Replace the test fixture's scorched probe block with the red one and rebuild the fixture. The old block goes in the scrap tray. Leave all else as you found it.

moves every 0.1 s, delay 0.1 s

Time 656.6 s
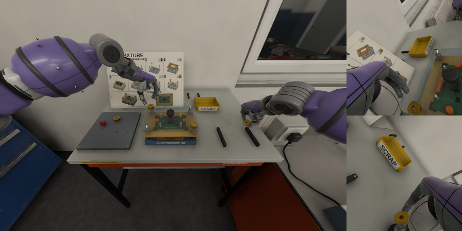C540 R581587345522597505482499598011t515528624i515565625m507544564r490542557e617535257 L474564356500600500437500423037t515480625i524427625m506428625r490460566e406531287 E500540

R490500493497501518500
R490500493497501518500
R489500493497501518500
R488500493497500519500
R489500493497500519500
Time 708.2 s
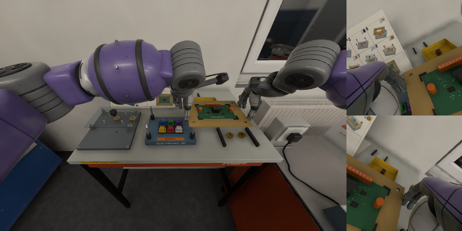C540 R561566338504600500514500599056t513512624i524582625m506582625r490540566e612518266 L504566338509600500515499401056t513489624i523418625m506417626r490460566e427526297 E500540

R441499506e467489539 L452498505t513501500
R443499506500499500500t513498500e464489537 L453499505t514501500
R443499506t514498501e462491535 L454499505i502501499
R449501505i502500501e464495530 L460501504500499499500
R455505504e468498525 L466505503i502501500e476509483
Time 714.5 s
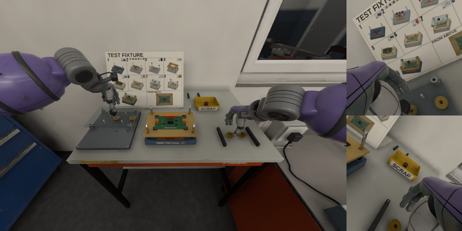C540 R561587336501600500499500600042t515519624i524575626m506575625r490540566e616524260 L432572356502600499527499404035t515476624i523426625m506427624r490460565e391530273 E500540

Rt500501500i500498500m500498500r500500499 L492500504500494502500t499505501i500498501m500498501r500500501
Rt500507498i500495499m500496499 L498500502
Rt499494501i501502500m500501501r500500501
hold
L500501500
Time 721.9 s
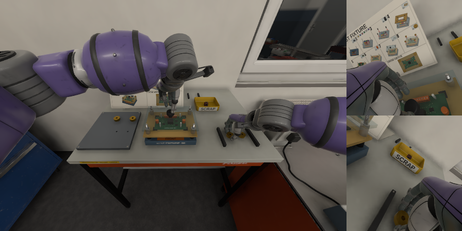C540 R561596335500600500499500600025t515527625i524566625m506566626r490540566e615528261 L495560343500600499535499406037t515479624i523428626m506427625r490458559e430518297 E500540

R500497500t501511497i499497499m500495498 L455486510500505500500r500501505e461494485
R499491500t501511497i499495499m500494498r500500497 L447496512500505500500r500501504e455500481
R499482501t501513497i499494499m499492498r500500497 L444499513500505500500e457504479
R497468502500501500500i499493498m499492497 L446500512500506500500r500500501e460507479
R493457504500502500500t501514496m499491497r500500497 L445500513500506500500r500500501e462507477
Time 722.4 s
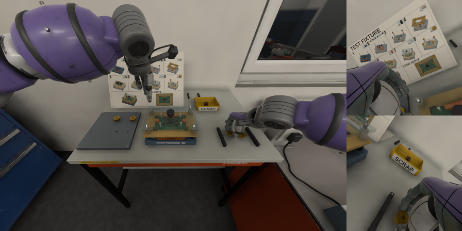C540 R561592335500600500499500600022t515529624i523566625m506565626r490541562e616527261 L473554348500600499527499404038t515480624i523427626m506427625r490460565e413518290 E500540

R484454508500502500500t501515496i499493498r500501497 L446501513500505500500e466508476
R476457513500502500500m500492497 L447502513501505500500e471507477
R467465520500502500500r500501497 L447509512501505500500e473508476
R460477524500502500500t500514496m500493497r500501498 L450519511500505500500
R455488526500502500500 L460531509500505500500
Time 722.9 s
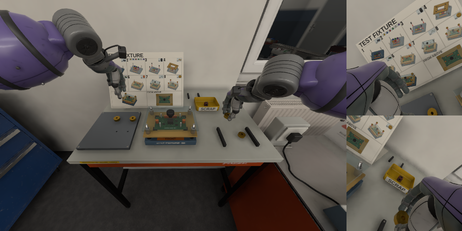C540 R551571341500600500503500600022t515528624i523566625m506564625r490542558e610518269 L444556355500600500516500401038t515480624i523427626m506427625r490460566e395522277 E500540

R453496526500502500500t500513497i500494499r500501499 L468542508500506500500
R455499525500502500500e458492534 L479548505501506500500
R459500523500502500500 L488547502501505500500
R468500518501502500500t501512497i499495499m500494498 L495537500501505500500
R479500512501502500500t501510497i499496498m500495498 L499525500500505500500
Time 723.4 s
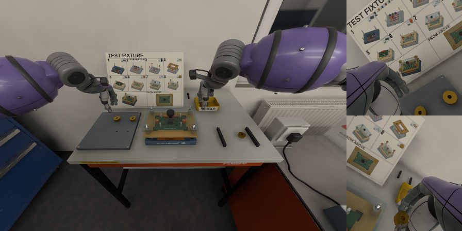C540 R528568354500600499507501600022t514528624i524565625m506564625r490543556e589513287 L429577358500600500506500400038t515480624i523427626m506427625r490460566e389532270 E500540

R491500506t500508498i500497499m500496499 L500512500500503500500
Rt500507498
Rt500509497i500496499m500495498
Rt501511497i499495499m500494498
Rt501512497i499494499m500493498 L500501500
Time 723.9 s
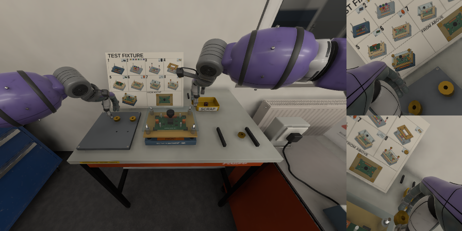C540 R522568358500600500508500600022t514528624i524566625m506565626r490543556e583513291 L428584358500600500501500400038t515480624i523427626m506427625r490460566e388534270 E500540

Rt501516496i499492498m500492497 L501508501
Rm500491497 L502517502t500497500i500504500m500503500e501503501
Rt501515496i499493498m500492497 L502521502t500495500i500506500m500505500
R499499500t501513496i499494498m500493497 L501519501i500506500m500505500
Rt501511498i499495499m500494498 L500512500t500496500i500506500m500505500
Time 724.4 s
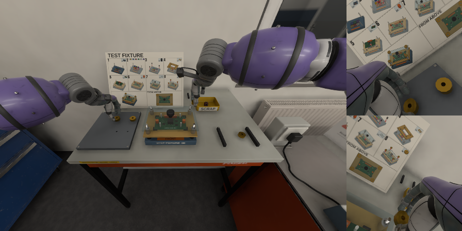C540 R522568357500600500508500600021t514529624i524565625m506565626r490543556e583513291 L429589359500600500501500400032t515477624i523430626m506429625r490460566e389536270 E500540

Rt501510498i499496499 L500505499t500496500m500504500
Rt501510498 Lt500496500m500503500
Rt501509498m500495498 Lt501495499i500504499m500502499r500500499
Rt501507498i499497499m500496498 L500499500t501488497i499507498m500505498r500500497
Rt501506498r500500501 L500497500t502484495i499509497m499507497
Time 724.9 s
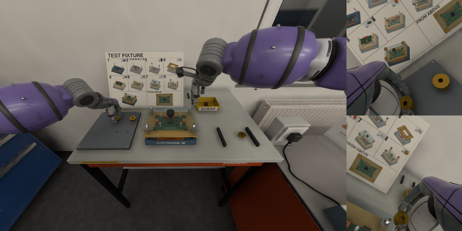C540 R522567357500600500508500600022t514528624i524565625m506565626r490543556e583513291 L429592358500600500501500400024t515474625i524435626m506434625r490460566e389537270 E500540

Rt501506499i500498500m500497499 L500490500500501500500r500500497
Rt501509498i500497499m500496499r500499502 L501481499t502484496i499511497m500508498r500500497
Rt501513497i499494499m500494498r500500501 L505467497500502500500
Ri499494498r500500499 L510457492500502500500t502483495m500508497r500500497
Rm500493498 L520456485500502500500t502484495i498510497m500506497r500499497e498482498
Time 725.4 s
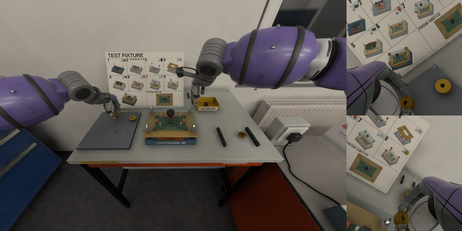C540 R522567357500600500508500600022t515528624i524566625m507565626r490542558e583513291 L430582357500600500499500400021t515473624i524436626m507436625r490460561e388533270 E500540

Rt501511498 L529462478500502500500t501487497i498508498m500505498e499483499
Rt501510498i499495499m499494498 L537474473500502500500t501490498i498507498m500503499r500499497e502487502
Ri499496499 L542487469499502500500t501491498i499506498r500499498
Rt501509497i499497499m500496498 L545494467499502500500t501491498
Rt500507498 L544499467499502500500t501492498m500502499r500499499
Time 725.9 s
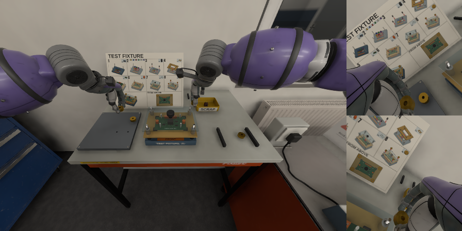C540 R522568358500600500508500600022t515528625i524565625m506564626r490543556e583514291 L448568344500600501496501400022t515473624i524436626m506436625r490458557e390528272 E500540

Rt500506499i500497500m500497499r500500501 L543500468500502500500
Rt500509498i500496499m500495498r500500502 L540501470500502500500
Rt501513497i499494499m500493498r500500501 L530500477499502500500t502489498m500503499e512495513
Rt501512497m500494498 L520500485499502500500t502487497i499508498m500505499
Rt501511497i499496499r500500499 L510500493t502486496
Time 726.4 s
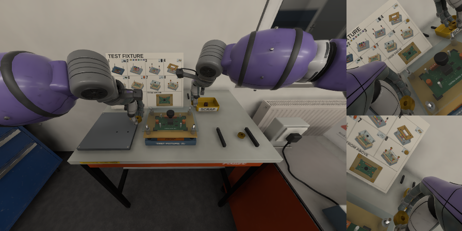C540 R522568358500600500508500600022t515528624i524565625m507564626r490543557e583514291 L468567329499600500492500400022t515473624i524436625m507436625r490457556e396526278 E500540

R500499500t501509498m500495498 Lt502487497
Rt501508498i500497499m500496498 L500500500t502489497i498507498m499504498
Rt500507498 Lt502491498
R499500500t500506499m500496499r500500501 L501500500t501493499i499506499m500503499
R492500499500495500500t500508498 L508500499500496499500t501492498i499506498m500502499
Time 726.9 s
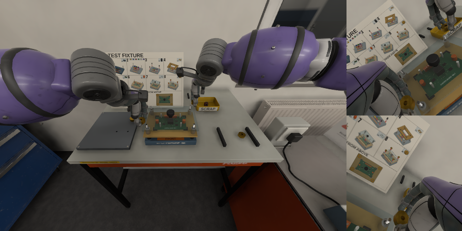C540 R522568358500600500508500600022t515528624i524565625m507565625r490543557e583513291 L470567328500600500492500400022t515473624i524436626m506436625r490457556e396526278 E500540

R485500498500490500500t501511498i499496499m499495499 L514501498500490499500t501491498i499507498
R488501498500488500500t501510498m499495498r500500499 L512501499500488500500t501492498i499506498
R495502499500488501500t501509498 L505502500500488501500t501491498
R500502500500488501500t501508498 L500502500500488500500t501490497m500503499
R501503500500488500500t501507498i500497499m500496498e506501497 L500503500500488500500t501489497i499507498
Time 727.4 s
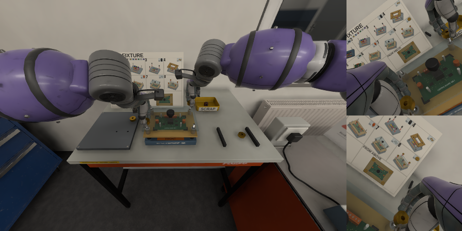C540 R517568357500600500492500600022t515528625i524566625m506564626r490543557e583515291 L474568328500600500507500400022t515474624i524436626m506436625r490457556e402526284 E500540

R501503500500488500500m500497499r500500501 L500503500500488500500t501488497
R500502500500488500500 L500502500500488501500t501486497i499509498m500505499
R500502500500488500500t500510498i499496499m500495499 L500502500500488500500t502485496m500505498
R501502500500489500500t500512497i499494499m500494498 L500502500500488500500i498510497e509496506
R500502500500488501500r500500499 L500502500500488500500t502488497i498508497
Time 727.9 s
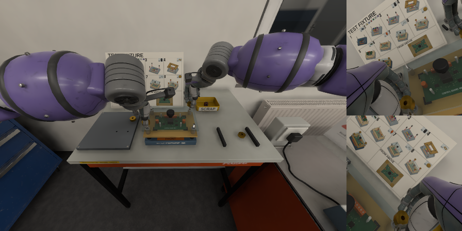C540 R518570357500600500468500595022t515528624i524566625m506565626r490543557e587517289 L474570328501600500532500405022t515472624i524436626m506436625r490457556e408526288 E500540

R500502500500489501500 L500502500500489501500t501490498i498507498m500503499e510495506
R500502500500493500500t501510498i499495499 L500502499500493500500t501491498
Rt501509498i499496499m500495498r500501499 Lt501490498
Rt501507498
Rt501506499i499497499m500496499r500500501 Lt501491498
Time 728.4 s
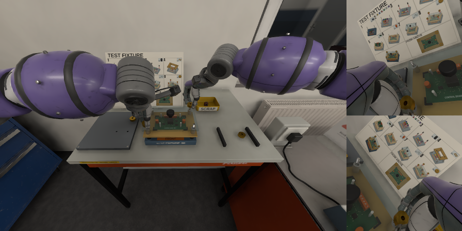C540 R518570357500600500456500590022t514528624i524565626m506564626r490543556e588518289 L474570327500600500544500410022t515473624i523436626m506436625r490457556e410525290 E500540

Rt501505499i500498499m500497499r500499502 Lt501492498i499506498m500502499
R500502500t501506499 L500502500
R500504500t500505499m500498499 L500504500t501494499i499505499m500501500
R500503500500503500500t500502500i500499500m500499500r500500499 L500503500500503500500t500498500i500502500
R500501500500506500500t500499500i499500500m500501500r500501499 L500501500500506500500t500501500i500499500m500499500
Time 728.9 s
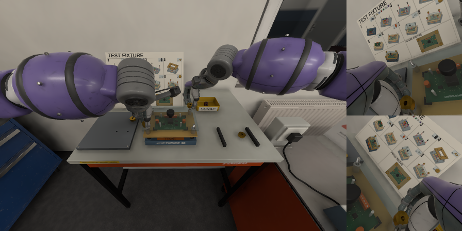C540 R518571357500600500456500590023t515527625i524566625m506564626r490542558e588519289 L474571327500600500544500410023t515473624i523436626m506436625r490457556e411525290 E500540

R500501500500508500500t500499500i499501500 L500501500500507500500t500501500i500499500
R500501500500509500500t500498500i500502500m500502500 L500502500500509500500t500502500i500498500m500498500
R499502500500509500500t500498500i500503500m500503500 L501502500500510500500t500502500i500498500m500497500
R497502501500509500500t500495500i500506500m500507500r500499501e492495504 L499501501500509500500t500505500i500494500m500494500r500501502
R488501507i500504500r500498504 L489501507500505500500t500503500r500501505
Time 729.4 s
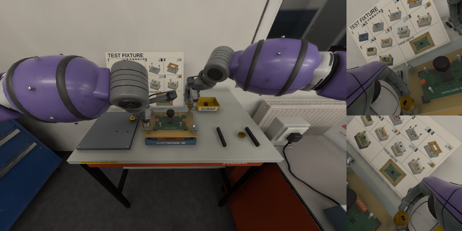C540 R518572357500600500470500595028t514525625i524568625m506567626r490543557e587518290 L474572327500600500530500405027t515476625i524433626m506433625r490457556e407526288 E500540

R480500515m500503499r500497507 L479501515500502500500r500501505
R483502523t501501499r500498506 L483501524i500499499r500501506
R494500530r500499505 L493500530t499494499r500501505e503497502
R512501525t500507499 L511500525t501492499r500501504
R525501512t498506499 L524499512t504493499
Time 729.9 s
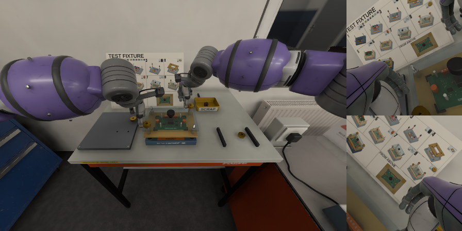C540 R512572367500600499474501597037t516520624i524572625m506572625r490540565e577519295 L469572338500600500526500403037t512480624i524428625m506428625r490459564e406526286 E500540

R526500493r500500501e522497490 L526499493t503497500r500500501
R519500478t496499500 L518500478t503500500r500500501
R503500472t498495501 L503500472t501504501
R488501474t500492502 L489501474t499508501
R477500489500500500500t503492502 L478501489t495509501
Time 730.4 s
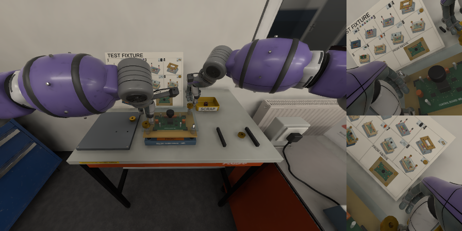C540 R519572361500600500474500597031t510526623i524572625m506572625r490540566e585518290 L476572331500600501526501403030t520473624i524428625m506428625r490460566e407526287 E500540

R473500505t506495501 L474501506t493506501
R481501520t508500501 L481501521t493501500e491497493
R494501529t506506500 L493501529t495495500
R512500524t503509499 L511500524t499492499
R524501512t499509499 L524500512t503492500
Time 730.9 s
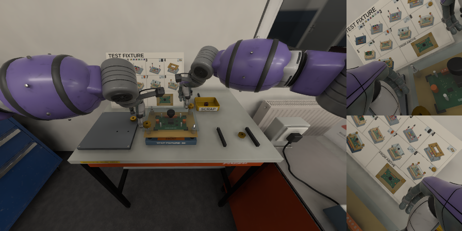C540 R512573367500600500474500597040t519517625i524572625m506572625r490540566e577519295 L469573338500600500526500403040t510483625i524428625m506428625r490460566e406526286 E500540

R525500494t497504499e520497491 L526500493t505496500
R518501478t494500500 L518500477t506500501
R504501471t494495501 L504500471t505504501
R490502472t497489502 L489501473t502508501
R477501487t502488502 L477501487t498509501
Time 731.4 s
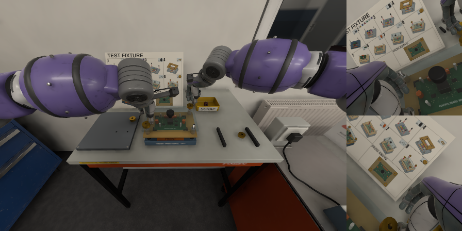C540 R520573362500600500475500597025t512531622i524572625m506572625r490540566e584518290 L477572333500600501526500403028t518471624i524428625m506428625r490460566e409526289 E500540

R472500504t506492501 L473502504t494508500e481497486
R480500520t508498501 L481502521t492501500e490498493
R493501529t507505500 L493501529t493495499e503499502
R511501524t503509500 L510500524t498490499
R524500513t499509499 L523499513t503490500
